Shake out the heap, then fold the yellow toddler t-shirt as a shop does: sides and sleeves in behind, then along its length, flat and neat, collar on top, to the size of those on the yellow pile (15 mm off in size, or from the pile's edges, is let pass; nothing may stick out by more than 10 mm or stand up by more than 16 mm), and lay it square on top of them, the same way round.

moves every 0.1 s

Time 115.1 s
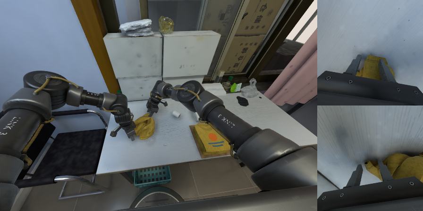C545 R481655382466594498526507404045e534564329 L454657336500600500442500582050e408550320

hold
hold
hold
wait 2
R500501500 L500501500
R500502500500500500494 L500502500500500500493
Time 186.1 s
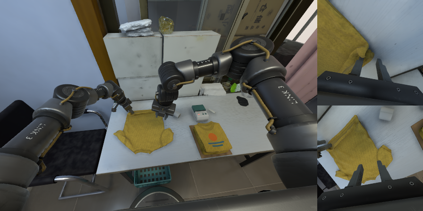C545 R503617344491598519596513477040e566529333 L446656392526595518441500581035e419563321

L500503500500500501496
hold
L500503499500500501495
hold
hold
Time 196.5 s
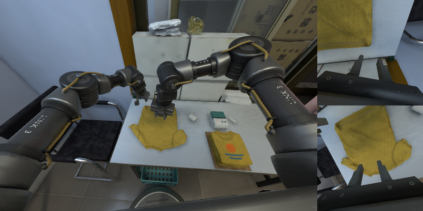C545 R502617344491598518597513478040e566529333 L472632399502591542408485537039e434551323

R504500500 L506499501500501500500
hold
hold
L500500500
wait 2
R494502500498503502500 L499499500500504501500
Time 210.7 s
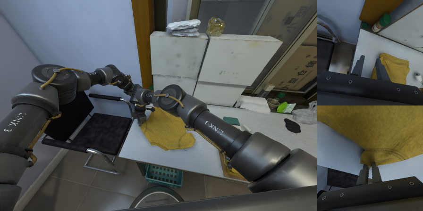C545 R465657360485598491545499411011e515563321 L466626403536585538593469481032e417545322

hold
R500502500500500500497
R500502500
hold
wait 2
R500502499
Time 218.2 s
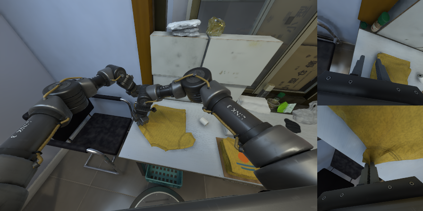C545 R465648353472596508562524425003e536552331 L470627403532586539595474481032e419558322

R499495488506490504500 L516509500503501506500
R498496489506491503500 L516510499504501507500
R498497492505493502500 L516510499503500507500
L516511497503500506500
R500499498 L517512497502501505500
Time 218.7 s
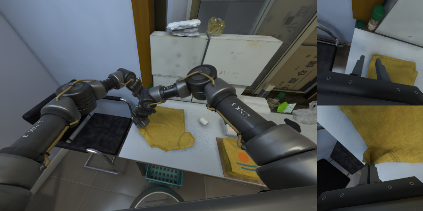C545 R464647349468594512569532435003e540550332 L478633402523587544597486479032e427560323

L518514496502501505500
R500500500 L519515496502501505500
L518515496502501505500
L516513497502501505500
L513511497502501505500
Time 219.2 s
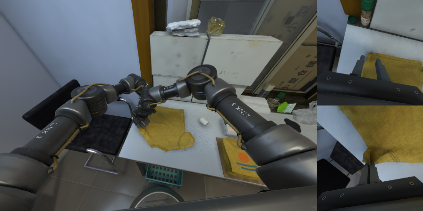C545 R464647349468594512569532435003e540550332 L486640400516587546597495476032e437564322

L509508498501501504500
L505504499
hold
hold
L499501500
L497504500500499499500
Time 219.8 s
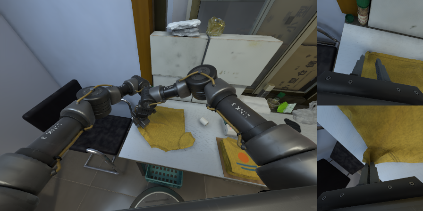C545 R464647349468594512569532435003e540550332 L488641400514587546597497476032e441565322

L495509500
L493513500499499499500
L492516500498499498503
L492518500498498498500
L493518500
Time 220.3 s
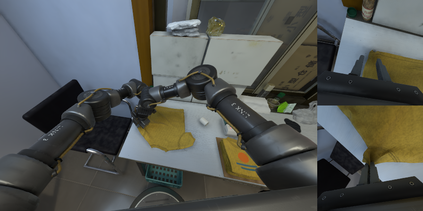C545 R464647349468594512569532435003e540550332 L485648400515588545597494478035e440569321

L496516501
L499515500
L500513500
L500511500
L500507499
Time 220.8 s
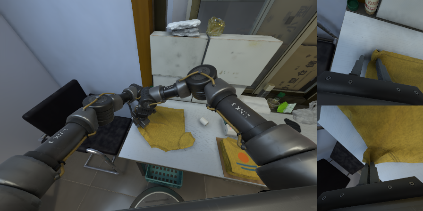C545 R464647349468594512569532435003e540550332 L484655400515588545598494479035e442573320

hold
L500500500
L500500500500500500495
L501500500
hold
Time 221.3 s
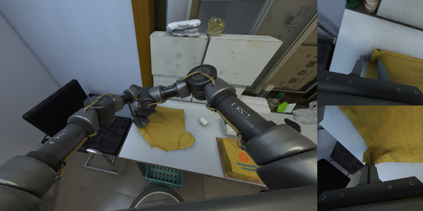C545 R464647349468594512569532435003e540550332 L484656400515588545598494479030e443574320

hold
L500500500500500500496
L501500500
L502500500500500500495
L502501499
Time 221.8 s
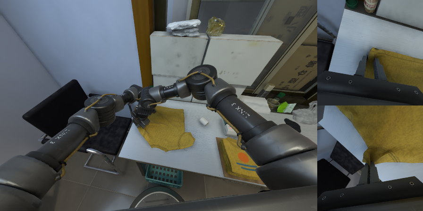C545 R464647349468594512569532435003e540551332 L484656400515588545597494479021e443574320

L502501499500500500496
L502500499
L502501499500500500496
L503501500
L503501500500500500497
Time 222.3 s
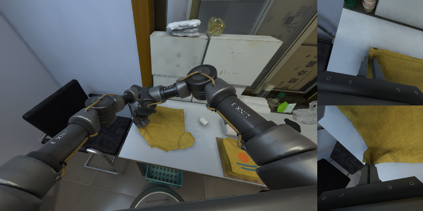C545 R464647349468594512569532435003e540551332 L485656400515588545597494479013e444574320

L503501499
L502501499500500500497
L502501499
L502501500
L502501500500500500495
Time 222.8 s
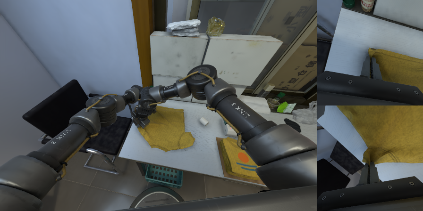C545 R464647349468594512569532435003e540551332 L487656400515588545597494479004e445574320

hold
L501501499
hold
hold
hold
R501497499501498500500 L502500500
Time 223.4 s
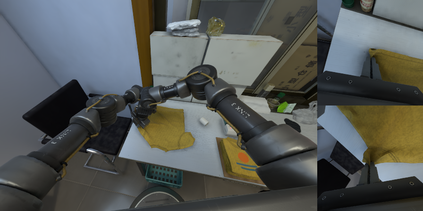C545 R464647349468594512569532435003e540551332 L487656400515588545598494479002e445574320

R503495499501496499500 L503497499
R505492498502495498500 L504494499
R507491496502494498500 L504491499
R508489495502494498500 L505490499501500500500
R509489496501493498500 L505490499
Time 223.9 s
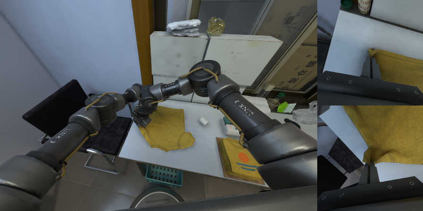C545 R467643348469594512575532442003e542546333 L489653399515588545597494479002e444572320

R509489496501493498500 L506492498
R509489496502493498500 L506492499
R511490496503492498500 L506493499501500500500
R514491496503492498500 L506494499502500501500
R516491496502492499500 L506496498502500502500
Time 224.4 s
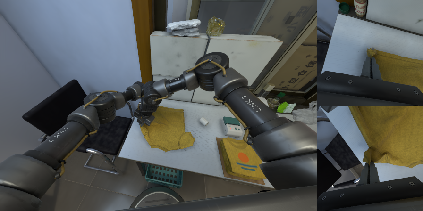C545 R472638346471595512583531453003e546540333 L492650399515587547598495478002e444570320

R518491495502491499500e515485501 L507497498502500502500
R519491496503490499500 L507497499502500502500
R520492495503491499500 L507497498502500502500
R520493495502491499500 L507497498502500503500
R520495495502491499500 L507498498502500503500
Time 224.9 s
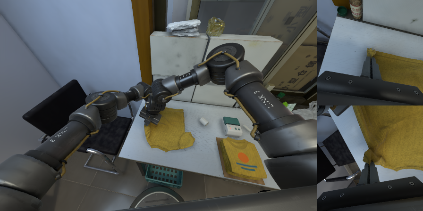C545 R482634344470595511589532468003e554534334 L495648398512586550598499478002e447570320

R519498495503491500500 L507499499501500503500
R519502496504491501500 L506500499501500503500
R519504495504491502500 L507501498501500503500
R519505495504491503500 L507502498502499504500
R519506495504491503500 L507502498502500504500
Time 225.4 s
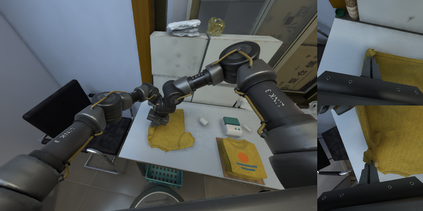C545 R491634341467593512592535484003e565534334 L498648397507585552598505479002e452570319

R519507496504491503500e523503499 L507502498502500504500
R518508496504491502500e522504499 L506502499501500504500
R516508496504492502500 L506502498501500504500
R515511495504492504500e528520499 L505503499502500504500
R515515495505493506500e537529497 L505505499502500505500
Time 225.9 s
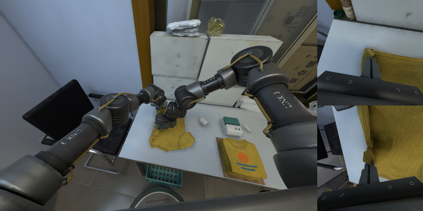C545 R500639339460591513592540500003e577538334 L502650396501584554597512479002e459571317

R515518497505493506500e537531495 L505506499502500505500
R513518497505494506500e532530494 L505506499502500506500
R510516497504494506500e527527493 L504505499502500505500e514504493
R507513497503495505500e523523493 L502503499502500504500e515504493
R504507499502497503500e513514495
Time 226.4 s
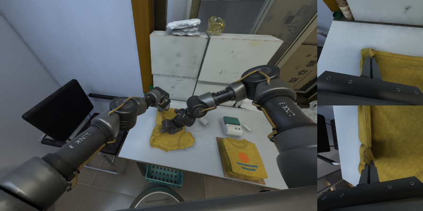C545 R505646338450585515586549513003e592551331 L503652396494582557596521479002e468572314

Re506508497
R500501499
L500500500
R500500500
hold
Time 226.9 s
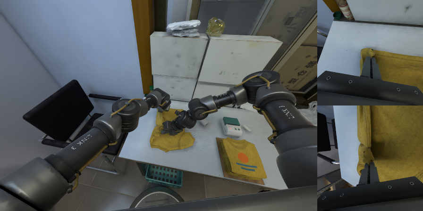C545 R506648337449585515586549514003e594555330 L504653396494582557595521479002e469574313

hold
hold
R498502500 L499501500500500501500
R497505501501500502500 L499502500
R495508501 L500503500500500501500
R495510502501500503500 L500504500500500502500e503505497
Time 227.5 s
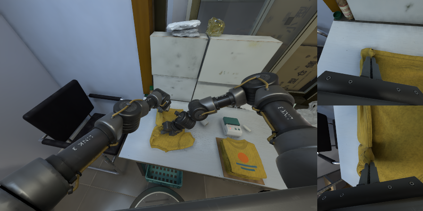C545 R505650338448584516585550514003e594557330 L503654396493582557595522479002e470574312

R494511502501500503500 L500504500
R494511502501500503500 L499504500e501506498
R495509502501500503500 L500503500501500501500e501506498
R496507501 L499503500e500505499
R498504500500500502500 Le499503500
